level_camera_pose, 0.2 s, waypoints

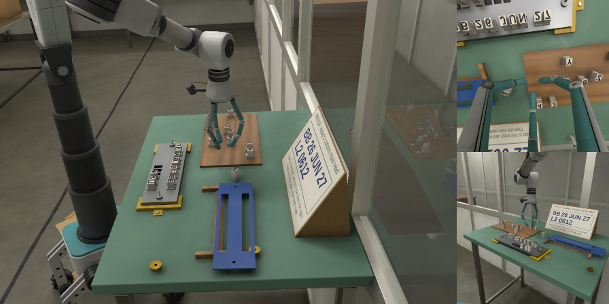R -47 608 1100, -1 100 0, 60 1 80, 31, tips 0 -22 200, 19 11 199, -19 11 200. Base. Camera 680, -3 50 86, 100 5 0
R488652525499600500560501580031t500500500i500500500m500500500 B500500500

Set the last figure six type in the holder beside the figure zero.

R508653534500600500548500588031
